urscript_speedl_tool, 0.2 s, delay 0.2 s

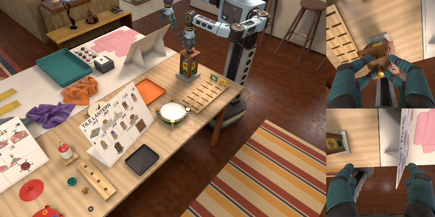R 29 846 1715, 0 100 -1, -69 1 72, 112, tips 19 -66 131, 19 66 131, -19 66 131, -19 -66 131. L 168 890 1454, 0 100 0, -46 0 89, 33, tips 19 25 131, 19 -25 131, -19 -14 129, -19 14 129. Base. Camera 1157, -1 72 69, 100 1 0

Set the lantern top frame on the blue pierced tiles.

speedl(in_tool([0.000, 0.000, 0.000, 0.00, 0.00, 0.00]), a=5) # right
rq_move(0) # right
set_thumb([0.000, 0.000, 0.000]) # right
set_index([0.000, 0.000, 0.000]) # right
set_middle([0.000, 0.000, 0.000]) # right
set_ring([0.000, 0.000, 0.000]) # right
speedl(in_tool([0.000, 0.000, 0.000, 0.00, 0.00, 0.00]), a=5) # left
rq_move(180) # left
set_thumb([0.000, 0.000, 0.000]) # left
set_index([0.000, 0.000, 0.000]) # left
set_middle([0.000, 0.000, 0.000]) # left
set_ring([0.000, 0.000, 0.000]) # left
set_base([0.000, 0.000, 0.00])
